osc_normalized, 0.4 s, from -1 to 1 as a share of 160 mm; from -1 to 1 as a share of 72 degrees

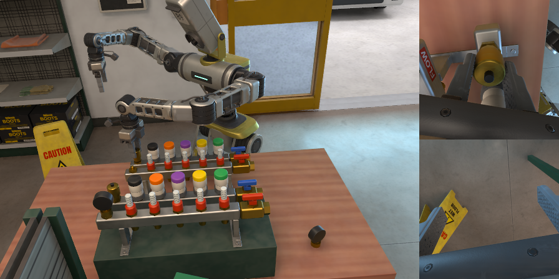R 321 -440 1098, 0 0 -100, 65 76 0, 110. L 473 -30 973, 0 0 -100, -91 -42 0, 33. Base. Camera 1109 989 1759, -61 -58 -54, -67 74 -5

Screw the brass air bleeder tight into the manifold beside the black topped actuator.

[0.000, 0.000, 0.000, 0.000, 0.000, 0.000, -1.00, 0.001, 0.002, 0.004, 0.000, 0.000, -0.626, 1.00, 0.000, 0.000, 0.000]
